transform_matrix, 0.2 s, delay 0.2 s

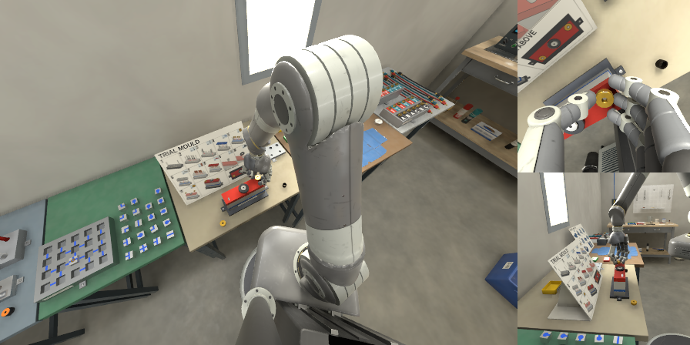R 416 246 138, 0 0 -100, 3 -100 0, 24, tips 0 -23 176, 30 15 177, 0 24 178, -30 17 177. Base. Camera 7 169 859, 51 9 -85, 17 -99 0
matrix: 0.999 0.032 0.001 0.416 0.032 -0.999 0.000 0.246 0.001 0.000 -1.000 0.138; gripper: 0.024; thumb: 0.000 -0.023 0.176; index: 0.030 0.015 0.177; middle: 0.000 0.024 0.178; ring: -0.030 0.017 0.177
base: 0.000 0.000 0.000

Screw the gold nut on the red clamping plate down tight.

matrix: 0.946 -0.325 0.001 0.417 -0.325 -0.946 0.002 0.245 0.001 -0.002 -1.000 0.138; gripper: 0.032; thumb: 0.000 -0.027 0.176; index: 0.030 0.020 0.177; middle: 0.000 0.029 0.178; ring: -0.030 0.022 0.176
